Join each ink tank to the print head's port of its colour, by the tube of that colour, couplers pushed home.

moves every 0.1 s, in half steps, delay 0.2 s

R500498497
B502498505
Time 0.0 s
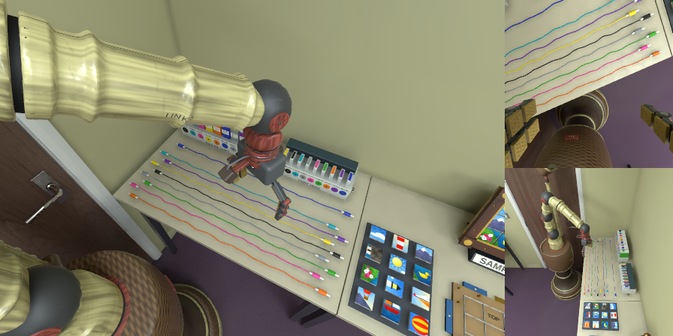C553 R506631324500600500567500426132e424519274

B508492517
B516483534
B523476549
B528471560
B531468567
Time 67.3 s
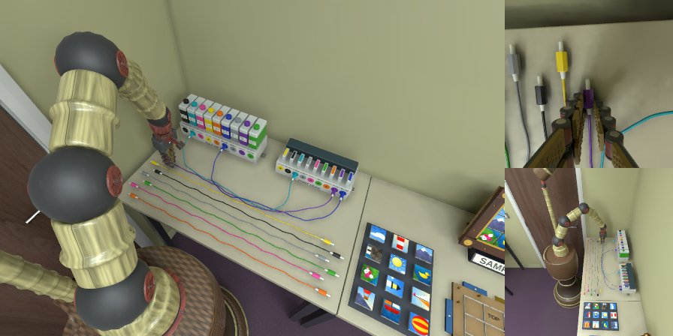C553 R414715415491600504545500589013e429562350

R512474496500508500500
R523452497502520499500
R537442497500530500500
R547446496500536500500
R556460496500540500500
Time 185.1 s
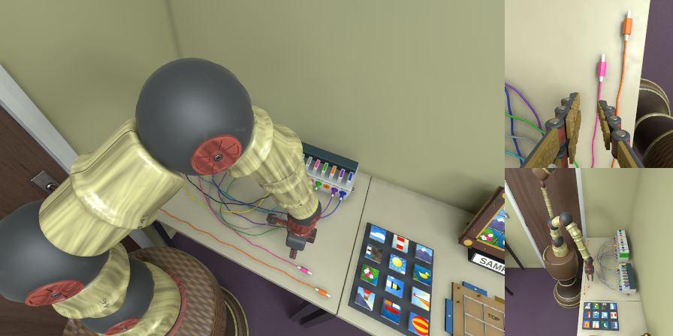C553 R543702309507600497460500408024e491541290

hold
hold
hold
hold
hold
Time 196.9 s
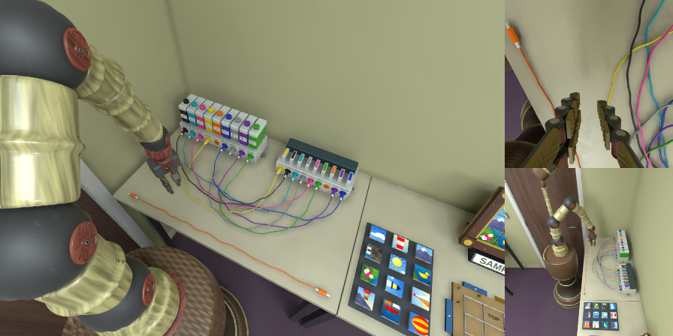C553 R421697373494600506569499573024e434537316

R393504494499474503500
R396512495500474504500
R403518496500474504500
R419522497499478503500
R438520498501484502500
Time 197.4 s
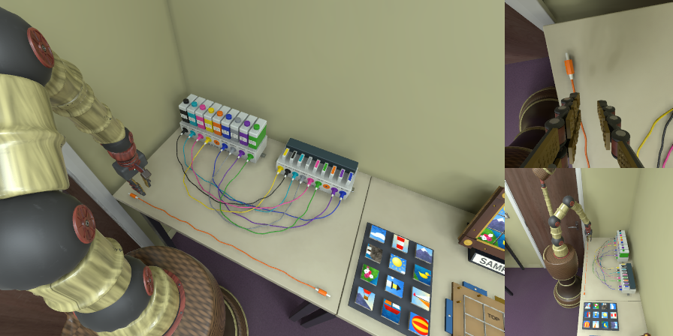C553 R394701371493600504549500587024e421540319

R462514497501490502500
R485504497
hold
hold
R502496499501500502500
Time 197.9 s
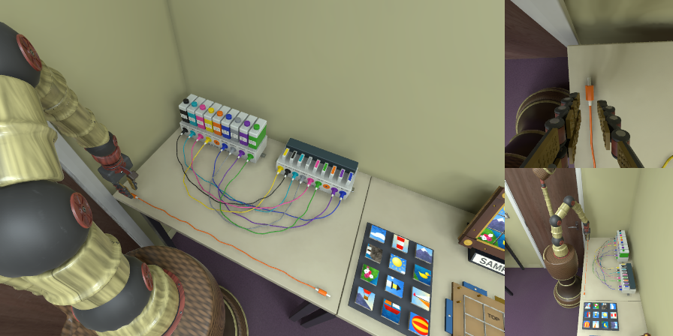C553 R387704371492600504544500590024e415544321

hold
hold
R501516497
R501536497
R501542497498500501500
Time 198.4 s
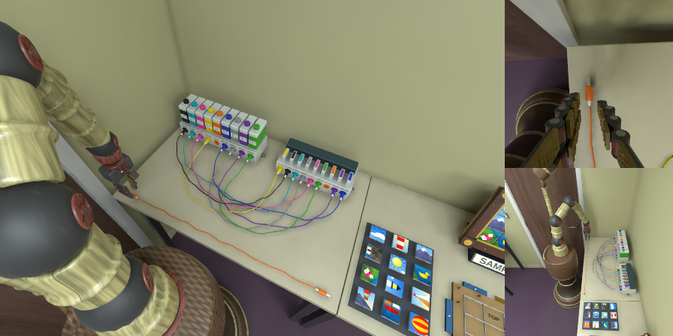C553 R387705371492600505544500590024e415544322

R502536499
R504526498
R503518496
R499506498
hold
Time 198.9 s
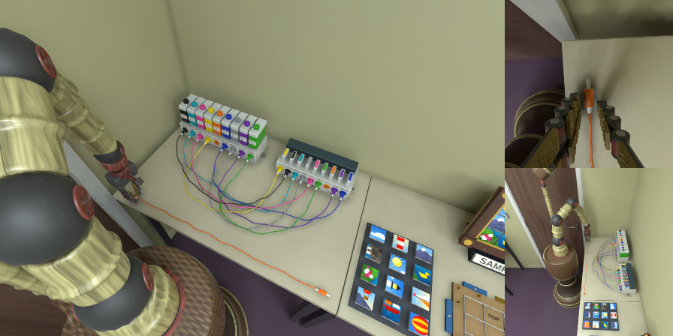C553 R387715371491600503544501590024e413551328

R501498497
hold
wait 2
R503496496
hold
hold
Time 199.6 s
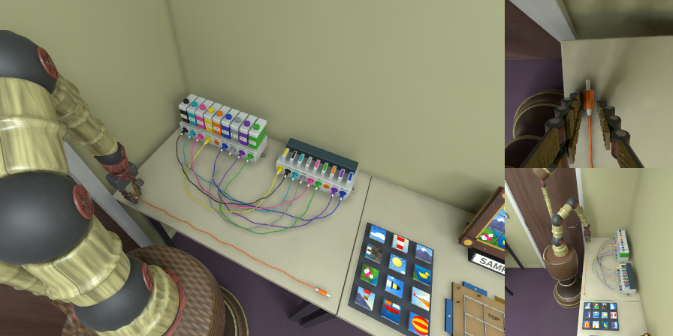C553 R387715371491600504544501590024e413551328

hold
R501496497500500500476
hold
hold
hold
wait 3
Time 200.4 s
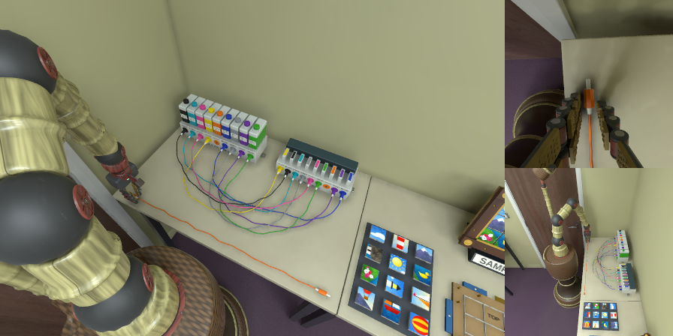C553 R388715371491600504544501590015e413551328

hold
hold
hold
hold
hold
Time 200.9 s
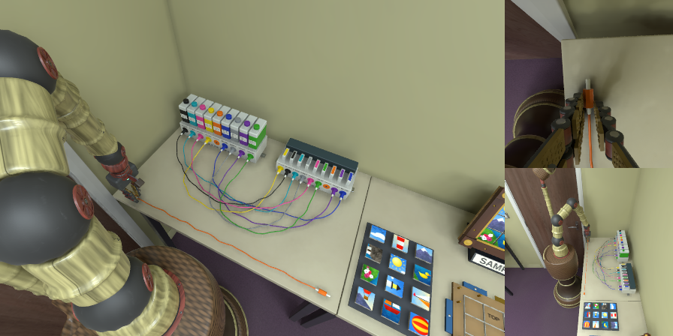C553 R388715371491600504544501590013e413551328

R508486503500504500500
R516464510500510500500
R528448519500520500500
R536442526502530499500
R546452532500536500500
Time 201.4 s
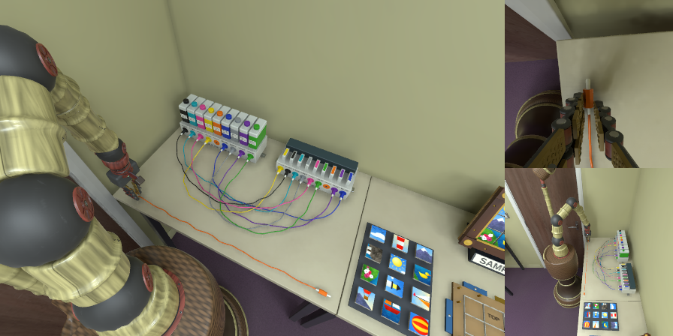C553 R391709374491600504551501586013e416547325

R552462540500538500500
R559478544499538498500
R558486547501538497500
R560494546501538497500
R562496545502536499500
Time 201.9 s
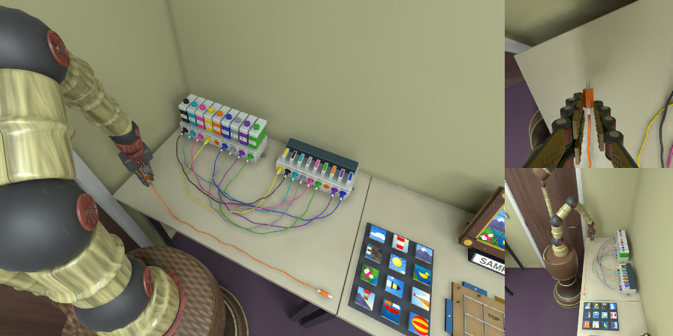C553 R406701386493600507579501561013e424543326

R562496545502536499500
R562494545501538497500
R562494545501538497500
R560496546502536499500
R560496546502536499500
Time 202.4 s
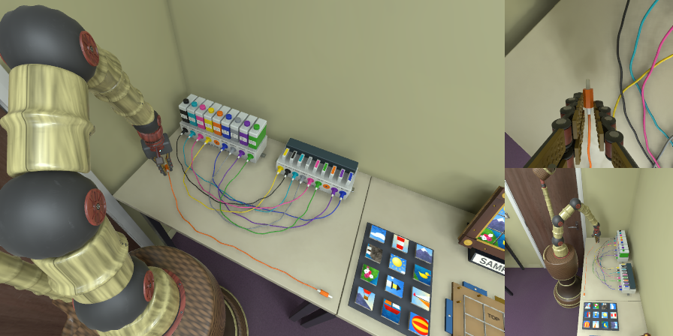C553 R421701398496600508594501534013e432546332

R560494546501538497500
R562494545501538497500
R562496545500538500500
R560496546500536500500
R561496547502536499500
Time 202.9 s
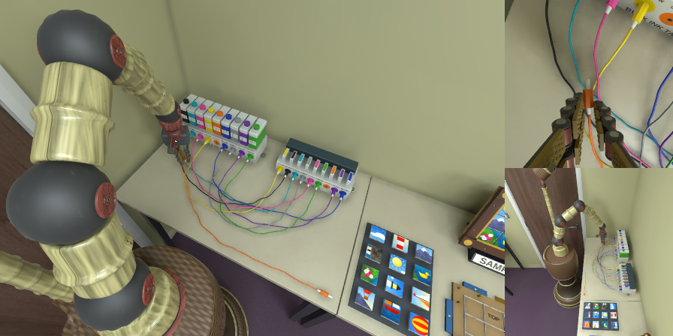C553 R436700411500600509600501500013e439549338

R561496547502538499500
R558500547502538499500
R553510542501536497500
R545520540501532497500
R533522533502522499500
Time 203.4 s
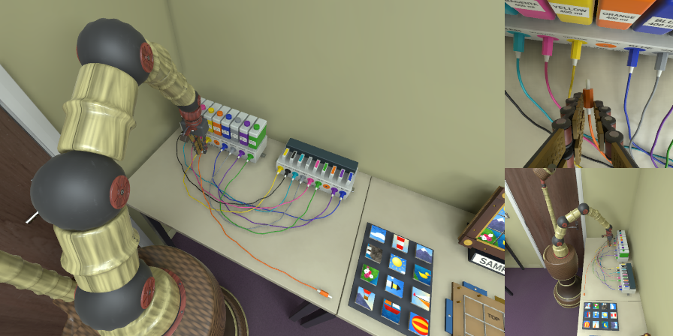C553 R452702424503600508594500466013e446556346

R520522521502510499500
R509514509
R504504503
hold
hold
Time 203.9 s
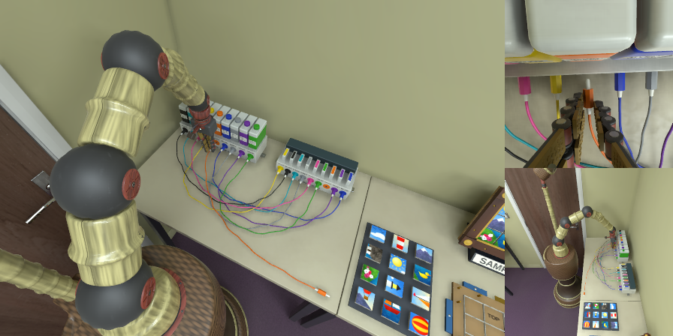C553 R457707430504600508590500456013e448562351

R502496499
R504496503
R505496506
R506496508
R508496512
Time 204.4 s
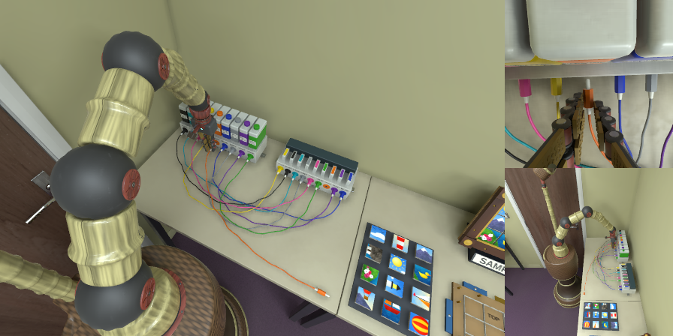C553 R457707431504600508590500457013e448562352

R509494513
R512494519504502500500
R517492527506502499500
R518488536507500496500
R520486539511500494500
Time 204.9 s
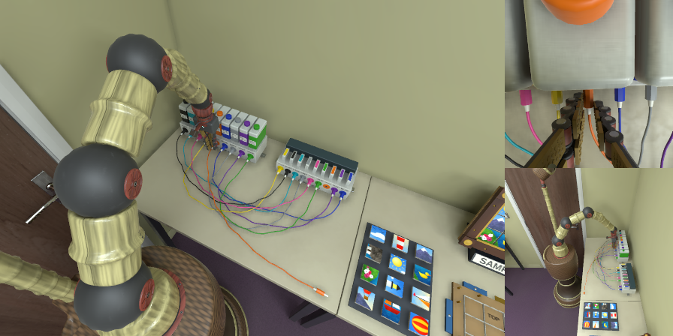C553 R459707434504600508590500456013e449564353

R522486543
R519486537
R512488523510502497500
R506492511506502499500
R502494499504500498500
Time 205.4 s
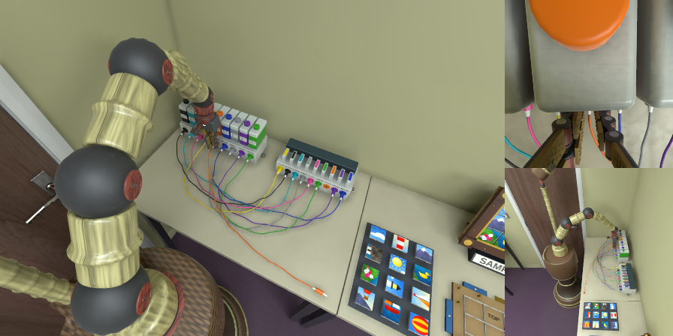C553 R459707435504600507590500456013e450566355

R499496494502500499500
R498496492
hold
hold
R501496493502502499511
